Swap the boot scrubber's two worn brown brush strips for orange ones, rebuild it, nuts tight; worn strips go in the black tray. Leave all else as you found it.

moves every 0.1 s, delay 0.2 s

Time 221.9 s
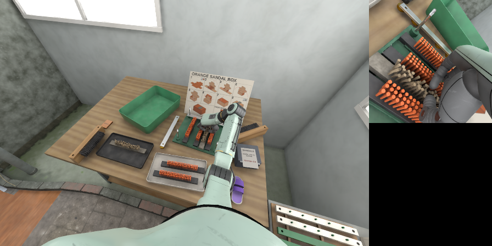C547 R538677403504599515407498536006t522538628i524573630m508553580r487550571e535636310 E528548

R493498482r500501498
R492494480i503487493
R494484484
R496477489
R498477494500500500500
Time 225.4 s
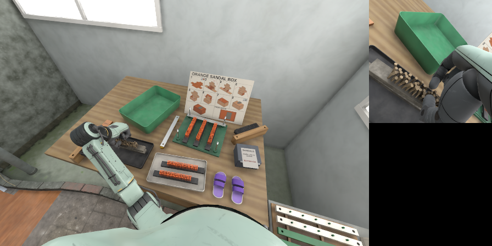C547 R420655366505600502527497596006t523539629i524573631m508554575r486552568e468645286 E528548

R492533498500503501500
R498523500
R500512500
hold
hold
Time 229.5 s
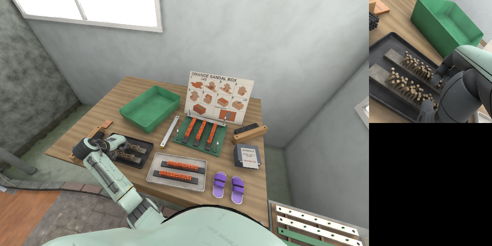C547 R412675364502600501528498596023t523528634i522587638m507552597r486549579e469647281 E528548

Rt496482499i505511499m502543510
Rt496492498i504506499m502520501
Rm500510499
R500499500t499502500i501499500m500498499
R501494500t500506501i500494500m500492499
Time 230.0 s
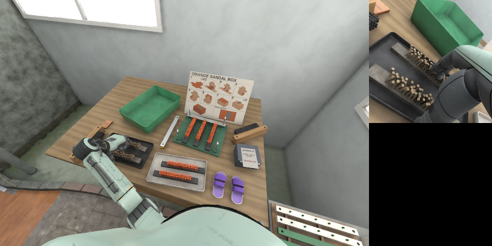C547 R412675364502600501528498596115t520488648i530623650m508622650r486549579e469647281 E528548

R502489499t500509501i500491501m500488500
R507487497t500510500i500490500m500489500
R513488494500499499500t500511500i500490500m500489500
R523492491t500511500i500489500m500489500
R531497487499499498500t500511500i500489500m500489500
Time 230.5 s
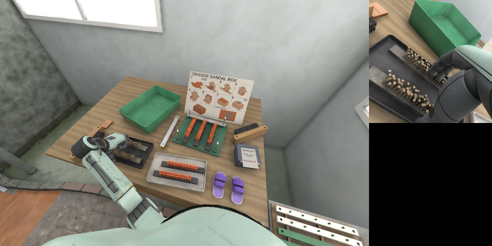C547 R414670363502600502527498596095t520498649i531613650m508612650r486549579e470648280 E528548

R535500486499499498500t500511500i500489500m500489500
R535500486500499498500t500511500i500489500m500489500
R535500486500499498500t500511500i500489500m500488500
R535500486500499498500t500510500i500489500m500488500
R534501485500499497500t500509500i500489500m500489500
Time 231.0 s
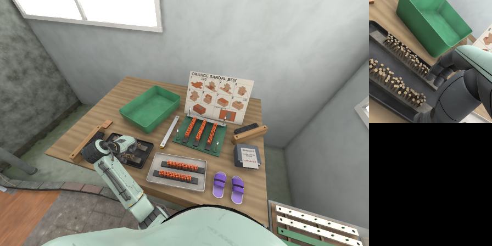C547 R430669357504600502525497597065t520513649i531598650m508596650r486549579e480653274 E528548

R534501485499499497500t500509500i500489500m500495500
R535500486499499498500t500509500i500494500m500495500
R535500486500498498500t500501500i500499500m500499500
R535500486t500504499i500496499m500495499r500500499
R534500486500499498500t500501500i500498500m500499500r500500501
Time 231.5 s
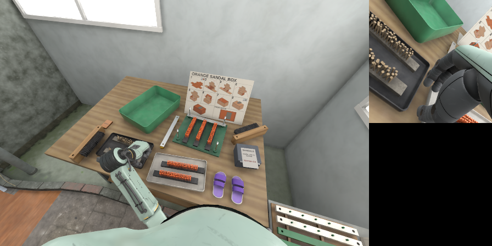C547 R449669349507600502523497597036t520528649i531582650m508583650r486549579e492659265 E528548

R534500486500499497500t500504500m500499500
R534500486499499497500t500506499i500497499m500498499r501500500
R534500485499499498500t500501500i500499500m500500501r501500500
R535500485500499498500t500501500i500499500m500499500
R534500486500499498500t501508498i500497499m500497499r500500498
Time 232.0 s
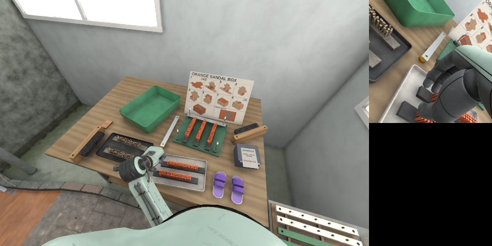C547 R471669341511599502520496598027t520533648i531578649m508579649r487549580e506662251 E528548

R533500487500499498500t500500501i500501500m500501500r499500500
R528501488500499498500m500501500
R522502490500499498500t499495501m500502501r500500501
R514504494
R506505498
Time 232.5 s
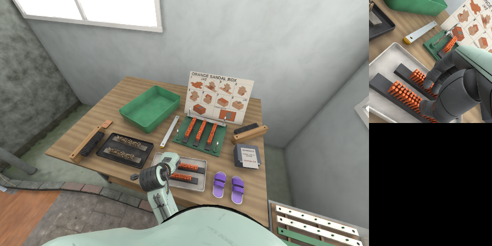C547 R487669334513599502518495598025t520534649i531578650m508579649r486548579e513662240 E528548

R502504500
hold
hold
hold
R499507500
